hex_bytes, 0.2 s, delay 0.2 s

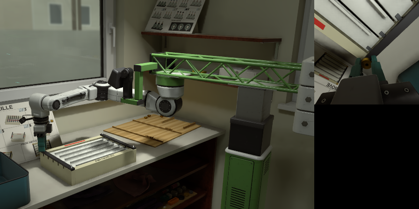R -522 585 1412, 0 100 0, 13 0 -99, 24. Base. Camera 678, 1 25 97, 100 -3 0

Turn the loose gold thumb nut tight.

8008008008037FED12DA7800800800
